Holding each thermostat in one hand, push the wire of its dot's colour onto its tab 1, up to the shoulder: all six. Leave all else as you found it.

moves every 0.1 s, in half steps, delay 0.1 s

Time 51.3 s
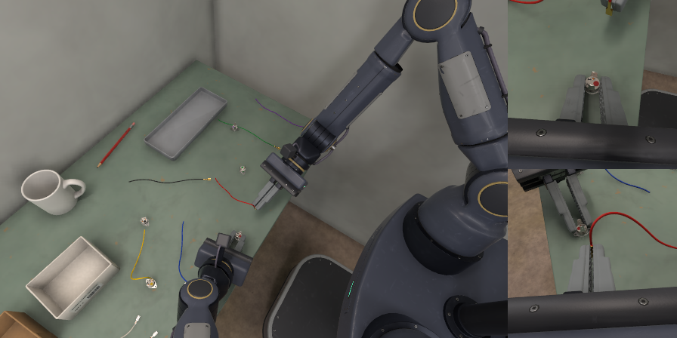C559 R517658318440547436427501569002e585560371 L508668305530563572592500461015e497581202

R474508453475468518500
R478512457489484509500
R482510466497496503500
hold
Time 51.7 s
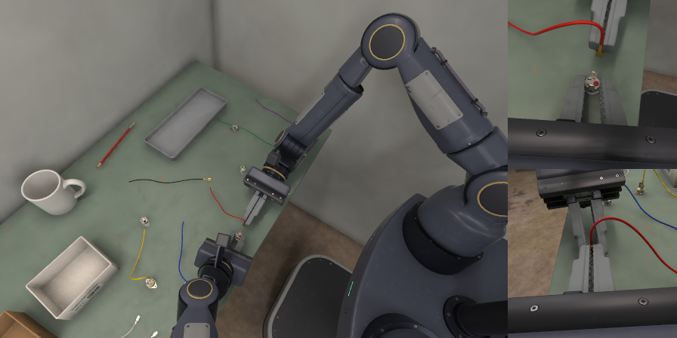C559 R511660308452528417414500550002e575575371 L508668305530563572592500461015e497581202

hold
hold
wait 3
R502498499 L505500502
hold
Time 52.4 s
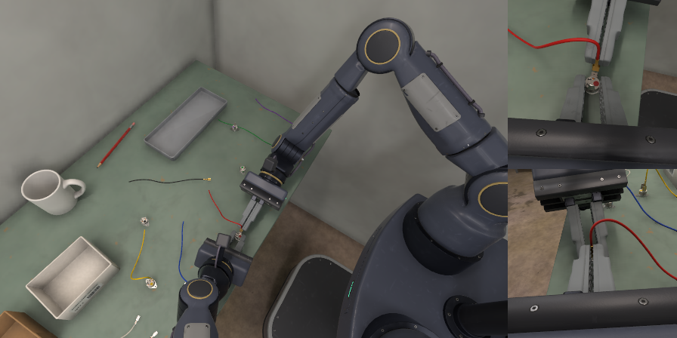C559 R509661307452528417414500550002e574576371 L508668304530563572592500461015e497581202

hold
hold
R503502501
R503504503502500499500
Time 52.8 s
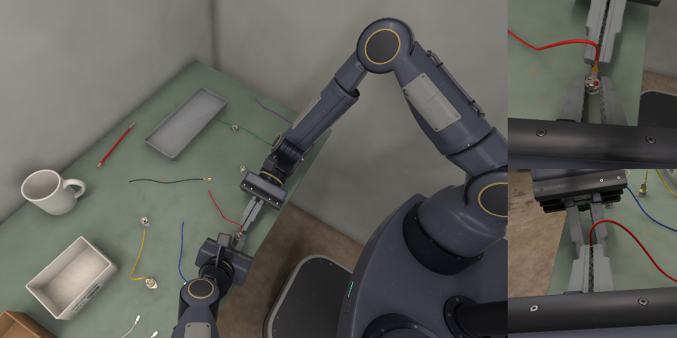C559 R509661306452528417414500550002e574576371 L508668305530563572592500462015e497582202

R503506503
R503506501
R502508499
R503508501
